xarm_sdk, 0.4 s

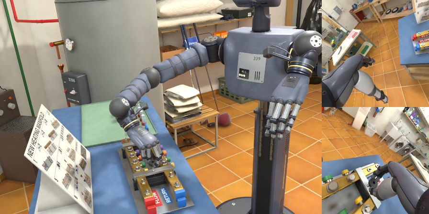R 626 -88 104, 0 10 -100, -6 99 10, 21, tips 15 28 124, 24 65 125, 6 64 125, -11 43 56, -22 42 51. L 500 300 307, 0 0 -100, -100 0 0, 96, tips 15 12 123, 21 -106 124, 4 -106 125, -13 -107 122, -28 -104 102. Base. Camera 1231 609 682, -64 -67 -38, -70 71 -8
right.set_servo_cartesian([625.9, -88.3, 103.8, 174.4, 0.6, -176.8])
right.set_gripper_position(190)
right.move_thumb(14.9, 28.3, 124.0)
right.move_index(23.7, 65.2, 125.0)
right.move_middle(6.5, 64.2, 125.1)
right.move_ring(-10.5, 42.5, 56.1)
right.move_little(-21.9, 41.8, 51.0)
left.set_servo_cartesian([500.3, 299.8, 306.9, 180.0, 0.0, -90.0])
left.set_gripper_position(850)
left.move_thumb(15.1, 12.0, 123.1)
left.move_index(21.1, -105.7, 124.2)
left.move_middle(4.0, -106.2, 125.3)
left.move_ring(-12.5, -106.9, 121.5)
left.move_little(-28.1, -104.4, 102.2)
base.move(0.0, 0.0, 0.0)

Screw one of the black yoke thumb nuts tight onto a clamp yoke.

right.set_servo_cartesian([625.5, -88.3, 96.3, 174.3, 0.4, -176.8])
right.set_gripper_position(62)
right.move_thumb(15.4, 43.2, 120.0)
right.move_index(22.7, 58.4, 123.1)
right.move_middle(6.2, 57.1, 122.4)
right.move_ring(-10.7, 42.8, 55.8)
right.move_little(-21.4, 41.7, 51.0)
left.set_servo_cartesian([500.2, 300.0, 306.9, 180.0, 0.0, -90.0])
base.move(0.1, 0.0, 0.0)
